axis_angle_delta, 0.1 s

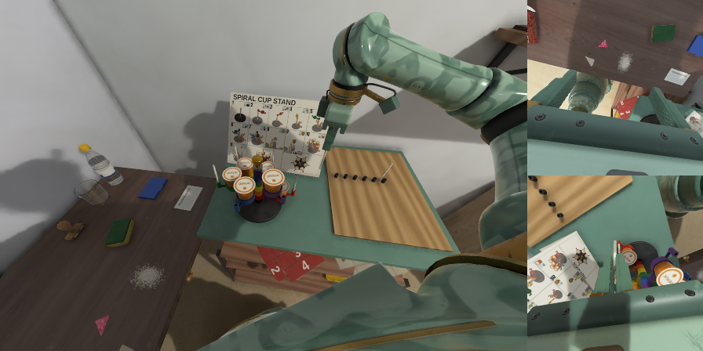R 405 -315 290, 1 0 -100, -71 71 -1, 5. L 361 387 347, 0 0 -100, 89 -45 0, 110. Base. Camera 124 -28 577, 62 -24 -75, -36 -93 0

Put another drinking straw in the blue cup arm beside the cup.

right position: -0.1 6.2 2.5; rotation: 0.79 0.59 0.15 0.4; gripper: 0.7
left position: 0.0 0.0 0.0; rotation: -0.23 -0.97 -0.07 0.1
base: 0.0 0.0 0.0
